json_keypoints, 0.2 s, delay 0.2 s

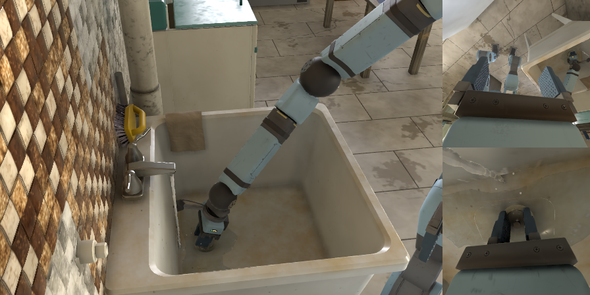R 406 -704 25, 26 -25 -93, -70 -71 0, 27. L 586 -104 587, 0 0 -100, 0 -100 0, 94. Camera 1007 -142 1014, -61 -49 -62, -62 78 -1
{"right": {"points": [375.2, -673.4, 137.3, 422.7, -687.2, 25.5, 389.9, -720.5, 25.5]}, "left": {"points": [586.2, -104.4, 706.8, 586.2, -161.3, 586.8, 585.9, -47.3, 586.8]}}

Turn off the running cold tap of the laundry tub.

{"right": {"points": [371.5, -671.8, 176.8, 418.7, -685.4, 64.9, 385.9, -718.7, 64.9]}, "left": {"points": [586.0, -104.1, 706.8, 586.0, -161.1, 586.8, 585.8, -47.1, 586.8]}}
